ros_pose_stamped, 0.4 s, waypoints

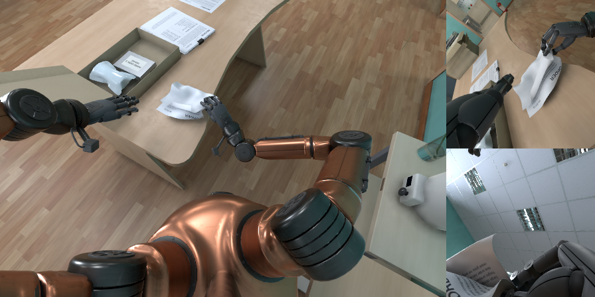R 500 -73 820, 87 40 -28, 25 12 96, 1, tips 14 31 105, 18 44 106, 3 44 106, -11 43 102. L 390 170 939, 1 0 -100, -79 61 0, 25, tips 47 -87 62, 23 -121 81, 4 -129 86, -15 -122 82. Camera 40 -16 1401, 43 -12 -90, -26 -97 0
right_pose: {position: {x: 0.5004, y: -0.0735, z: 0.8203}, orientation: {x: 0.431, y: 0.672, z: 0.506, w: 0.326}}
right_gripper: {position: 0.0007}
right_thumb: {thumb_x: 0.0135, thumb_y: 0.0310, thumb_z: 0.1050}
right_index: {index_x: 0.0178, index_y: 0.0442, index_z: 0.1061}
right_middle: {middle_x: 0.0029, middle_y: 0.0444, middle_z: 0.1057}
right_ring: {ring_x: -0.0109, ring_y: 0.0429, ring_z: 0.1020}
left_pose: {position: {x: 0.3899, y: 0.1698, z: 0.9387}, orientation: {x: -0.440, y: 0.898, z: 0.000, w: 0.004}}
left_gripper: {position: 0.0253}
left_thumb: {thumb_x: 0.0469, thumb_y: -0.0871, thumb_z: 0.0623}
left_index: {index_x: 0.0226, index_y: -0.1212, index_z: 0.0809}
left_middle: {middle_x: 0.0038, middle_y: -0.1289, middle_z: 0.0857}
left_ring: {ring_x: -0.0151, ring_y: -0.1217, ring_z: 0.0819}

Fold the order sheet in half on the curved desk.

right_gripper: {position: 0.0385}
right_thumb: {thumb_x: 0.0126, thumb_y: 0.0138, thumb_z: 0.1045}
right_index: {index_x: 0.0178, index_y: 0.0642, index_z: 0.1058}
right_middle: {middle_x: 0.0031, middle_y: 0.0648, middle_z: 0.1051}
right_ring: {ring_x: -0.0103, ring_y: 0.0654, ring_z: 0.1022}
left_pose: {position: {x: 0.3900, y: 0.1701, z: 0.9387}, orientation: {x: -0.440, y: 0.898, z: 0.000, w: 0.003}}
left_thumb: {thumb_x: 0.0467, thumb_y: -0.0872, thumb_z: 0.0624}
left_index: {index_x: 0.0228, index_y: -0.1217, index_z: 0.0807}
left_middle: {middle_x: 0.0039, middle_y: -0.1285, middle_z: 0.0861}
left_ring: {ring_x: -0.0144, ring_y: -0.1209, ring_z: 0.0823}
